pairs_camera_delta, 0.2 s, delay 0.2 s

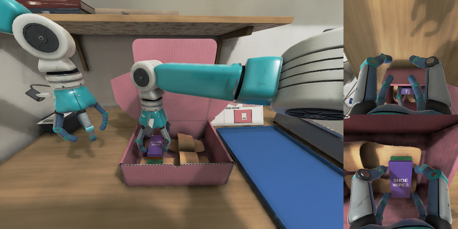R -54 91 385, 0 88 48, -73 -33 61, 79, tips 0 -46 123, 46 0 123, 0 46 123, -46 0 123. L -231 47 318, 0 88 47, -72 -33 61, 52, tips 0 33 123, 33 0 123, 0 -33 123, -33 0 123. Base. Head -3 29. Camera 340, 0 -88 -48

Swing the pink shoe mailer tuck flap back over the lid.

R: position x=+8 y=-54 z=-31 rotation rx=+1.9 ry=-2.8 rz=-2.1 grip=+18 thumb thumb_x=+0 thumb_y=-12 thumb_z=+0 index index_x=+13 index_y=+0 index_z=+0 middle middle_x=+0 middle_y=+12 middle_z=+0 ring ring_x=-13 ring_y=+0 ring_z=+0 | L: position x=+13 y=+2 z=+3 rotation rx=+0.4 ry=+0.2 rz=-0.4 grip=-8 thumb thumb_x=+0 thumb_y=-1 thumb_z=+0 index index_x=-3 index_y=+0 index_z=+0 middle middle_x=+0 middle_y=+3 middle_z=+0 ring ring_x=+3 ring_y=+0 ring_z=+0 | base forward=+0 left=+0 turn_left=+0.0
